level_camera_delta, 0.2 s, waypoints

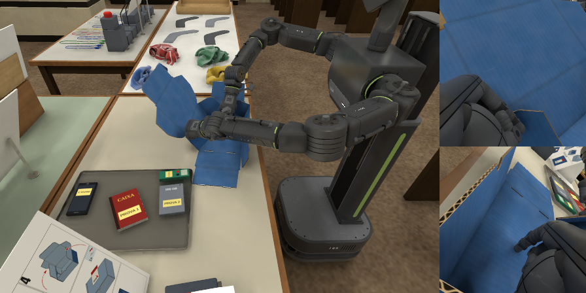R 50 630 898, -1 100 -2, -28 -2 -96, 53, tips 13 -5 104, 13 84 105, 5 37 62, -8 33 55, -18 33 50. L -74 571 744, 6 86 51, 92 16 -36, 0, tips 18 -37 68, 15 -39 104, 5 -36 63, -8 -34 55, -19 -33 50. Base. Camera 642, 1 65 76, 100 -1 0

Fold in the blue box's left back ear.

R500515500499500500485t503513503i500498501m500501501r500500500l500500500 L488524529500500500500t501499500i499498501m500500500r500500500l500500501 B500500500
